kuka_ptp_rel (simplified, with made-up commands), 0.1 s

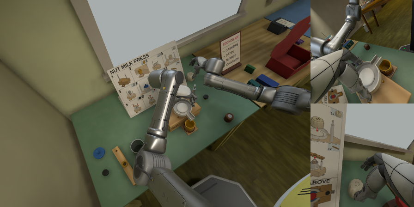R joints 33 18 -34 69 -9 -53 83, 800 -198 82, 33 19 -93, 84 -50 20, 80, tips 11 3 134, 26 99 135, 7 99 135, -11 43 71. L joints 39 17 -32 91 70 -92 -56, 580 22 123, -1 0 -100, 32 95 0, 93, tips 9 5 134, 25 -106 137, 6 -102 135, -11 -47 60. Torso joints 887. Base. Camera 238 307 789, 53 -20 -83, -46 -89 -7

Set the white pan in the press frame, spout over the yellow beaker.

R: GRIP(79.6)
L: PTP_REL {A1 0.29, A2 -0.08, A3 0.00, A4 -0.76, A5 0.09, A6 0.16, A7 -0.45}
L: GRIP(78.2)
